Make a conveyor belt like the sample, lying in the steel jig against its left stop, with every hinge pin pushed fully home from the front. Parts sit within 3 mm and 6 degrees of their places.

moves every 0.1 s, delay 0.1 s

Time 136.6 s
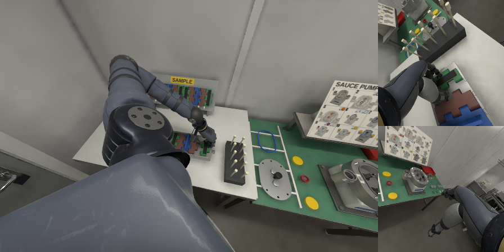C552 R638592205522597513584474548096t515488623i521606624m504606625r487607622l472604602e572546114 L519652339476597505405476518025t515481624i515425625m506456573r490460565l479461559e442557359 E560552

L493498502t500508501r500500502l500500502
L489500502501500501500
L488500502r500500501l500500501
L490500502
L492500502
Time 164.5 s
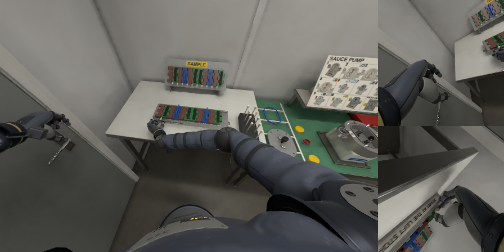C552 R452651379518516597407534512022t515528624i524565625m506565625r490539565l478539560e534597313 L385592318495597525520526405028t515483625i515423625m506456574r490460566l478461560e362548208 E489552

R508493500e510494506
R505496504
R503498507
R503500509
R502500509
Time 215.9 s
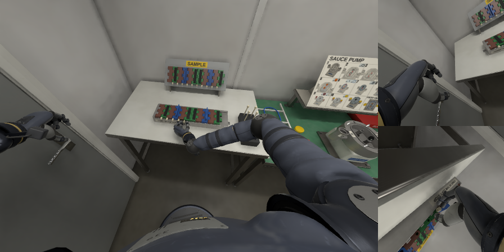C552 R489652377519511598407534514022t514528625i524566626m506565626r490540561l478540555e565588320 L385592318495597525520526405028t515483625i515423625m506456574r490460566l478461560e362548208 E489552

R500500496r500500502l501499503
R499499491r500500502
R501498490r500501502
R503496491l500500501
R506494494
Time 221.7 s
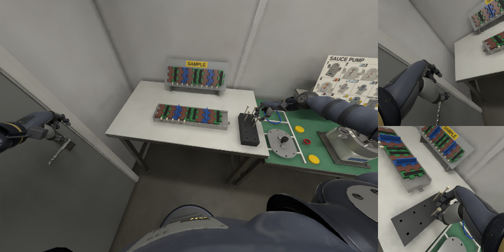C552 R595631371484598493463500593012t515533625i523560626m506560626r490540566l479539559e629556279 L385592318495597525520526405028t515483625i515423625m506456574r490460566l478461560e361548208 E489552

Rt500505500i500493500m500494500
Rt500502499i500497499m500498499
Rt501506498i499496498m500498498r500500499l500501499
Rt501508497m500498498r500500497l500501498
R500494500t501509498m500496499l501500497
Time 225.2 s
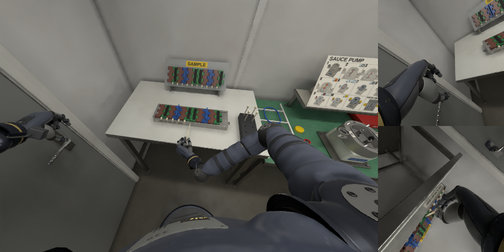C552 R494651346515511598402518513003t516536624i524554626m506554625r490541560l479540554e572594315 L385593318495597525520526405028t515483625i515423625m506456574r490460566l478461560e362548208 E489552

hold
hold
hold
hold
R501501504503501500500
R501503508505502499500
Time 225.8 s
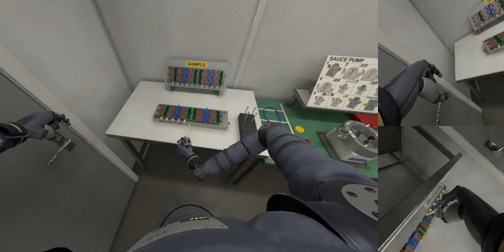C552 R494652346515511598402518513003t516536625i524554626m506555625r490541560l479540554e572594315 L385593318495597525520526405028t515483625i515423625m506456574r490460566l478461560e362548208 E489552

R501502508
R501500508
R502500508
R502500508
Rt499507498
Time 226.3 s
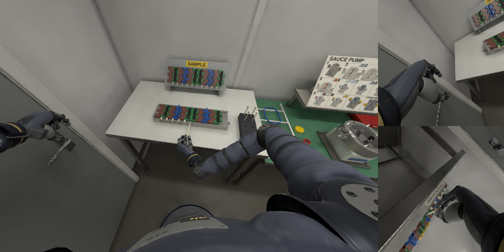C552 R495652351517507598403518516003t516536625i524554626m506555625r490541560l479540554e571594315 L385593318495597525520526405028t515483625i515423625m506456574r490460566l478461560e362548208 E489552

hold
R500500500
hold
R501500501t499509497i499495499
R502500507t500513496i498493498m500495498r499501499
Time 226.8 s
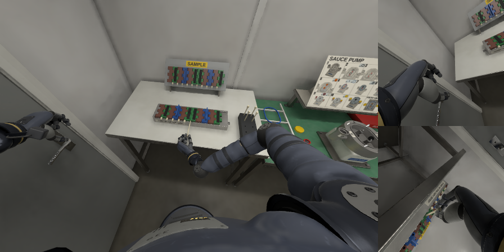C552 R495652352517507598403518516003t515536625i524554626m506555625r490541560l479540554e571594315 L385593318495597525520526405028t515483625i515423625m506456574r490460566l478461560e362548208 E489552

R502500515t500516494i498491497m500493497r499501498l500501499e499494504
R504500526l500501498e499491506
R505500534m500492496r500501497e501490507
R506500539i497491496l500501498e501490506
R506499538e500491505
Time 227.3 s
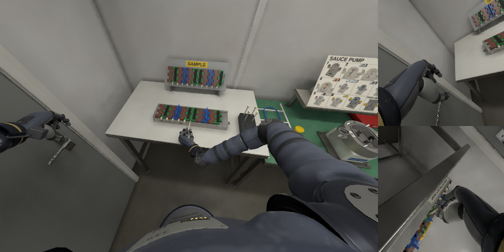C552 R497652366517507598403518516002t515537624i524553626m506555626r490542557l478541552e572589318 L385592318495597525520526405028t515483625i515423625m506456574r490460566l478461560e362548208 E489552

R506499530e499493504
R504500520t500512496i499493498m500494497
R501500510t500504499i500498499m500498499
Rt500499500i500501500m500501500
Rt500498500i500502500m500502500
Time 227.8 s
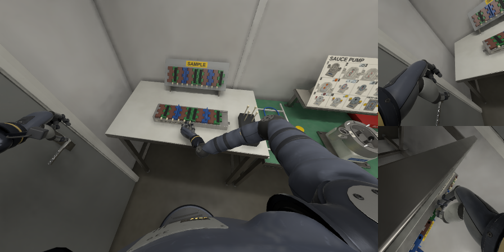C552 R498652376517507598403518516003t515536625i524554626m506556626r490542556l478542551e571588319 L385592318495597525520526405028t515483625i515423625m506456574r490460566l478461560e362548208 E489552

Rt500497500i500503500m500504500
Rt500496500i500504500m500505500
Rt500492500i500512500m500510500r500500503l500500503
Rt500494500i499510500m500507500r500499504l501498505
Ri499506500m500504500r500498507l501497506
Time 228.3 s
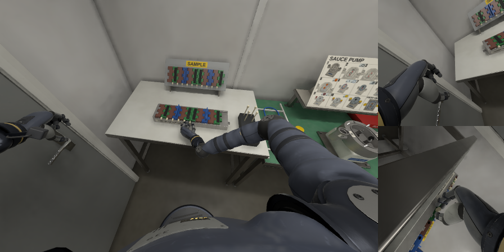C552 R498652376517507598403518516018t515530625i524562626m506564626r490542558l478542552e571587319 L385592318495597525520526405028t515483625i515423625m506456574r490460566l478461560e362548208 E489552

Rl500499503
R501500499r500499505l500500502
R500500495r500500502l500500502
R500500491r500500502
R501499490
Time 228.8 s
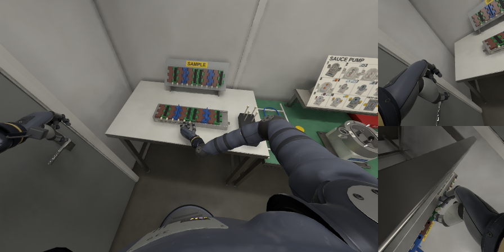C552 R498652374517507598403518516023t515528625i523566626m506566626r490540565l478540558e571588319 L385592318495597525520526405028t515483625i515423625m506456574r490460566l478461560e362548207 E489552

R503497491
R507495494l501500501
R510493497
R509494501
R506497503
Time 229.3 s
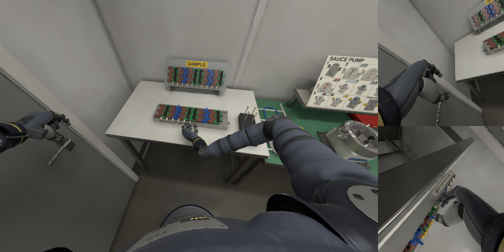C552 R501650371517507598403518516023t515528625i523566626m506566626r490540566l479540559e575587318 L385592318495597525519526405028t515483625i515423625m506456574r490460566l478461560e362548208 E489552

R504499507
R502500509e498496503
R501500509
R502500506
R503499505
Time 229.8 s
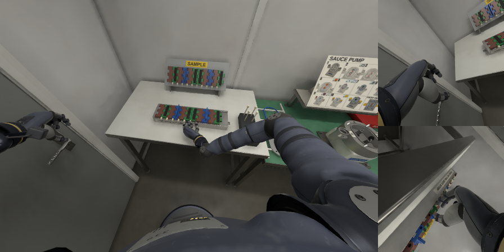C552 R502649374517507598403518515022t515528625i523564625m506566626r490540566l479540559e576585319 L385592318495597525520526405028t515483625i515423625m506456574r490460566l478461560e362548208 E489552

Ri501502500
hold
hold
R502500504501501500500i500503501
Ri500504501
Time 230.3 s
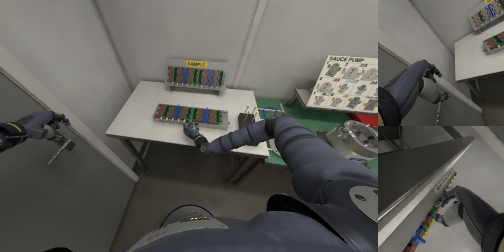C552 R503649375517507598403518515022t515528625i524563625m506566626r490540566l479540559e576585319 L385592318495597526520526405028t515483625i515423625m506456574r490460566l478461560e362548208 E489552

R500500501
R499499498500501500500
R500496495495506501500i501503501
R502492492490511502500i500500501
R504487492485516505500i500499500
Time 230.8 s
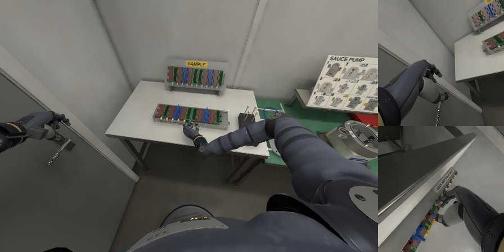C552 R503648372525514596404518522024t515528625i524568626m506566626r490540566l479540559e576584319 L385592318495597525520526405028t515483625i515423625m506456574r490460566l478461560e361548207 E489552

R508485493481521507500i500498500e501490504
R513484496479524509500e503487505
R518483499479525511500
R522484502480525513500
R525483504481525515500
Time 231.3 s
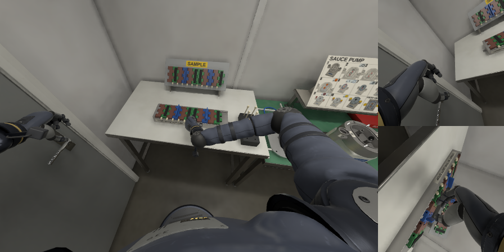C552 R512641370554553566418516554023t515528625i524566626m506566626r490540566l479540559e580579320 L385592318495597525520526405028t515483625i515423625m506456574r490460566l478461560e362548207 E489552

R529483506482526517500
R532482507484525518500
R536483508486525520500e529486490
R540483510488525521500e532484487
R544483511490525522500
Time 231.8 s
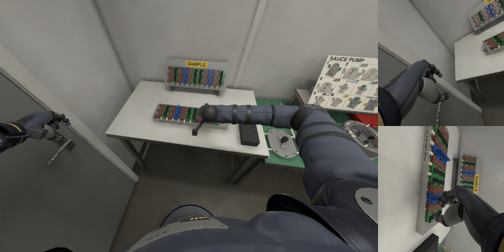C552 R528634372551582525442512581023t515528625i524566626m506566626r490540566l479540559e591574317 L385592318495597525519526405028t515483625i515423625m506456574r490460566l478461560e362548207 E489552

R548483512492526523500
R552484512494526523500
R556484513497525524500
R560485513499524524500
R563487513501523523500e533483465
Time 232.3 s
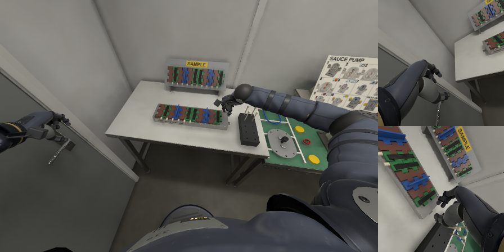C552 R554626377515599497482505598023t515528625i524566626m506566626r490540566l479540559e610567304 L385592318495597525519526405028t515483625i515423625m506456574r490460566l478461560e362548207 E489552

R563491512503521520500
R559495510504518516500
R546501506503512511500
R533504504502507506500
R519505502501504502500
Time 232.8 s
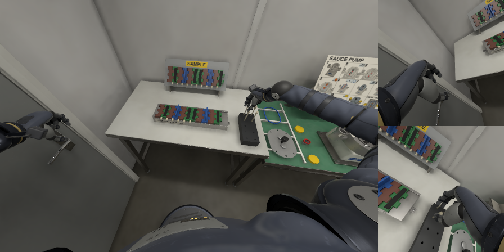C552 R581623383484599502512500599023t515528625i524566626m506566626r490540566l479540559e624561288 L385592318495597526519526405028t515483625i515423625m506456574r490460566l478461560e361548208 E489552

R509504500
R503502499500500500500
hold
hold
hold
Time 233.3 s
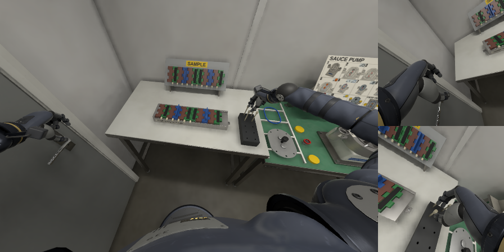C552 R586624383483599503515500599023t515528625i524566626m506566626r490540566l479540559e625560286 L385592318495597525520526405028t515483625i515423625m506456574r490460566l478461560e361548208 E489552

hold
R499506500
R499512499
R499514499
R500513500
R500509500500500501500
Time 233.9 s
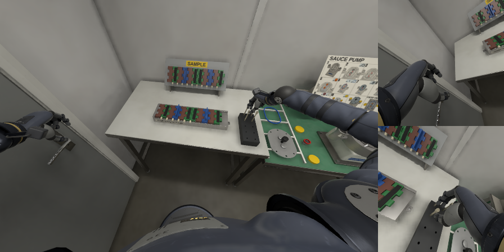C552 R585628383483599502514500599023t515528625i524566626m506566626r490540566l479540559e624561287 L385592318495597525519526405028t515483625i515423625m506456574r490460566l478461560e361548208 E489552

R500504500t500505500i500494500m500495500
R500501500500500500500t500506500i500493500m500494500
Rt500506500i499492500m500494500
Rt500506499i499492499m500494499
Rt500505500i500493500m500494500
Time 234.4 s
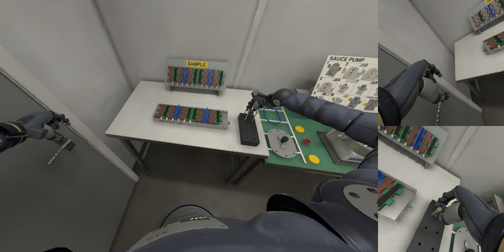C552 R585631383483598502514500599010t515533625i524558626m506560626r490540566l479540559e624562287 L385592318495597525519526405028t515483625i515423625m506456574r490460566l478461560e361548208 E489552

Rt500505500i500493500m500495500
Rt500501499i500498499m500500499
Rt501505498i499497498m500498498r500500498l500500499
Ri499499498r500500497l500500497
R500494500t501506498i499497499m500497499
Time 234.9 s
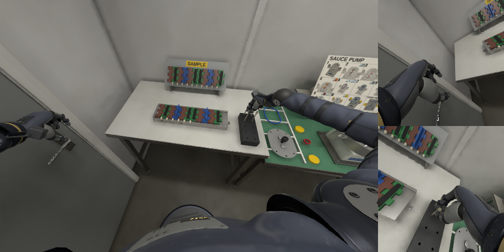C552 R585630383483598502514500599005t515535624i524553626m506557625r490540566l479540559e624562287 L385592318495597525520526405028t515483625i515423625m506456574r490460566l478461560e361548208 E489552

R500486500r500500497
R500475500t501505499r500501498l500500498
R499468499r500501498
R494471499499497498500
R487479498498493494500
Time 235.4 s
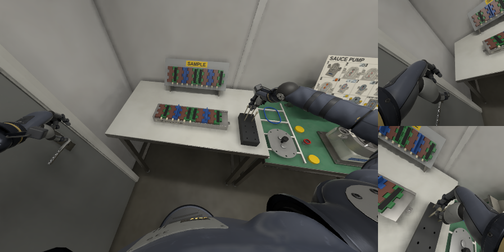C552 R585621383483598503514500599004t515536624i524553626m507557625r490541562l478540556e625560286 L385592318495597525520526405028t515483625i515423625m506456574r490460566l478461560e361548208 E489552

R474487496497487489500
R463493495497482483500
R454498491497478479500e483503527
R449500486499475476500
R449503480501474476500
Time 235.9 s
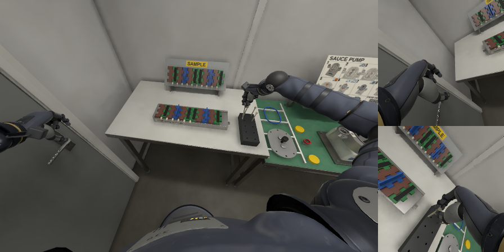C552 R568615379512599497484505599004t515536624i524553626m507557625r490541561l478540555e618560296 L385592318495597525520526405028t515483625i515423625m506456574r490460566l478461560e361548207 E489552

R450507475503474476500
R452510472506474477500
R454513469508474477500
R457517466510475478500t501506498m500496499r500500499e481512517
R460519465512475479500l500501499
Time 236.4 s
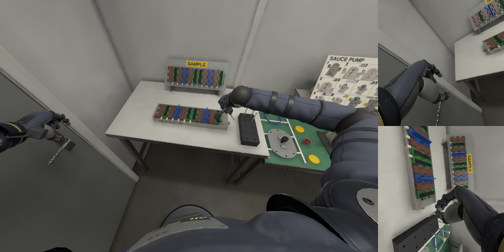C552 R546618367547586519446511584004t515536624i524553626m507557625r490541561l478540555e610565305 L385592318495597525520526405028t515483625i515423625m506456574r490460566l478461560e361548208 E489552

R464522464514474481500
R468524464516474482500t501506499r500501499
R471526467518475484500
R473529470519475486500e482526502
R473532475520474487500
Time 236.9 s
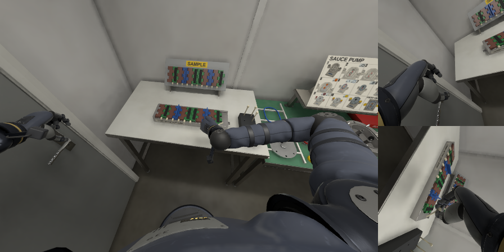C552 R528629350553555564418516555004t515536625i524553626m507556626r490542560l478541554e600577310 L385592318495597525520526405028t515483625i515423625m506456574r490460566l478461560e362548208 E489552

R472533480522474489500
R469535488521476492500
R467535496519478495500e475523501
R471528504513485497500e475516504
R477519508507492499500
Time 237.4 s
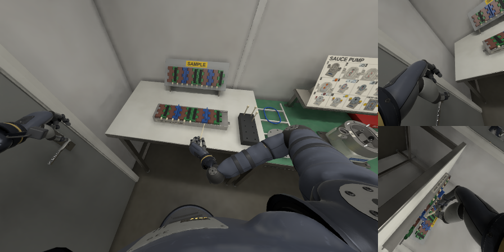C552 R510646342523517596404518520004t515536625i524553626m507556626r490542560l478541554e588591310 L385592318495597525519526405028t515483625i515423625m506456574r490460566l478461560e361548208 E489552

R485510508
R492505504500499500500
R497501501500499500500
hold
R501500501
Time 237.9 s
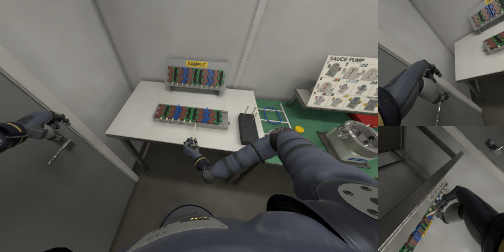C552 R503651345516510598403517514004t515536625i524553626m507556626r490542560l478541554e582595311 L385592318495597525520526405028t515483625i515423625m506456574r490460566l478461560e362548208 E489552

hold
hold
hold
hold
R504502503501500500500
R506504507502500500500
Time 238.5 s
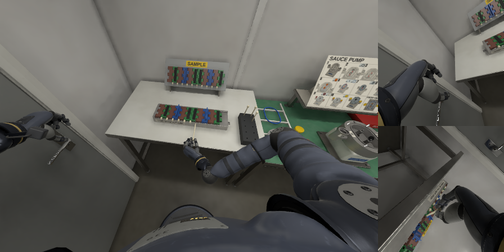C552 R503651345516510598403517514004t515536625i524553626m507556626r490542560l478541554e582594311 L385592318495597525520526405028t515483625i515423625m506456574r490460566l478461560e362548208 E489552

R505504508
R503502507
R502500508
R501499508
hold
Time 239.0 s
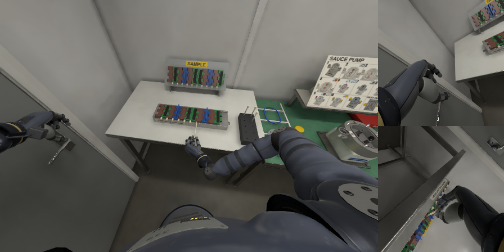C552 R505653349516508598403517514004t515536625i524553626m507556626r490542560l478541554e583594311 L385592318495597525520526405028t515483625i515423625m506456574r490460566l478461560e362548208 E489552

R500500502
hold
R500500500
R500500501t502508498m499495498
R501500506t502513496i499494498m499493497l501500499
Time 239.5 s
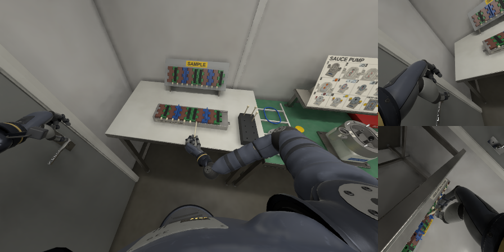C552 R505653350516508598403517514004t515536625i524553626m507556626r490542560l478541554e583593311 L385592318495597525520526405028t515483625i515423625m506456574r490460566l478461560e362548208 E489552

R502500515t502516495i498493498m499492496r500501498l501500498e499494505
R504500526t501511496i499495498m500494497l500501498e499490507
R505500534r499501497l500501498e500489507
R507499539e500490506
R506500537e499491506
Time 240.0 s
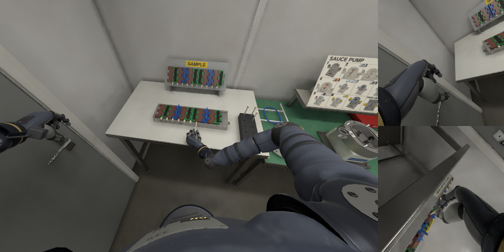C552 R507653363516508598403517514003t516537624i524553625m507556626r490543557l478542552e583590313 L385592318495597526520526405028t515483625i515423625m506456574r490460566l478461560e362548208 E489552

R505500530
R503500520t501508498i499497499m499495498
R502500510t500503499i500499500m500498499
Rt500499500i500501500m500501500
Rt500498500i500502500m500503500
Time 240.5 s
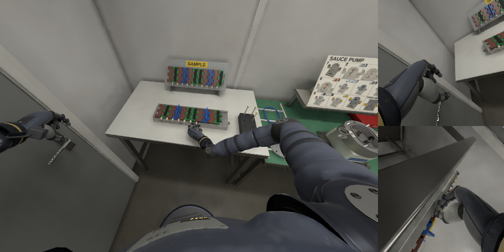C552 R508653374516508598403517514004t515536624i524553626m507556626r490543557l478542551e582587316 L385592318495597525520526405028t515483625i515423625m506456574r490460566l478461560e362548208 E489552

Rt500497500i500504500m500504500
Rt501496500i500505500m500505500
R500500500t500493500i500511500m500507500r500500502l500499501
Rt500495500r500498506l501498505
Rm500503500l500499504
